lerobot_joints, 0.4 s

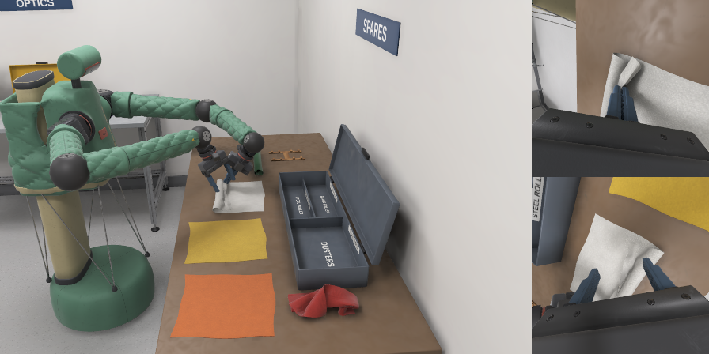R joints 110 72 -109 119 75 -74 -80, 727 -429 900, 40 -6 -91, -71 -65 -27, 76. L joints 87 -2 -89 65 120 -101 -19, 727 -264 836, -59 -1 -81, 81 1 -59, 2. Torso joints 506. Base. Camera 849 -2092 1686, 2 91 -42, 100 -3 -2
{"right_j1.pos": 110.5, "right_j2.pos": 72.1, "right_j3.pos": -108.5, "right_j4.pos": 119.5, "right_j5.pos": 75.1, "right_j6.pos": -74.3, "right_j7.pos": -80.0, "right_grip.pos": 69, "left_j1.pos": 86.6, "left_j2.pos": -1.8, "left_j3.pos": -89.3, "left_j4.pos": 65.1, "left_j5.pos": 119.9, "left_j6.pos": -101.5, "left_j7.pos": -18.9, "left_grip.pos": 2, "t1.pos": 505.6, "forward.pos": 0.0, "left.pos": 0.0, "turn_left.pos": 0.0}

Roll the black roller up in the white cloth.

{"right_j1.pos": 109.0, "right_j2.pos": 75.7, "right_j3.pos": -108.7, "right_j4.pos": 126.1, "right_j5.pos": 61.7, "right_j6.pos": -67.4, "right_j7.pos": -84.7, "right_grip.pos": 83, "left_j1.pos": 86.5, "left_j2.pos": -1.8, "left_j3.pos": -89.3, "left_j4.pos": 65.0, "left_j5.pos": 119.9, "left_j6.pos": -101.5, "left_j7.pos": -18.9, "left_grip.pos": 0, "t1.pos": 505.6, "forward.pos": 0.0, "left.pos": 0.0, "turn_left.pos": 0.0}
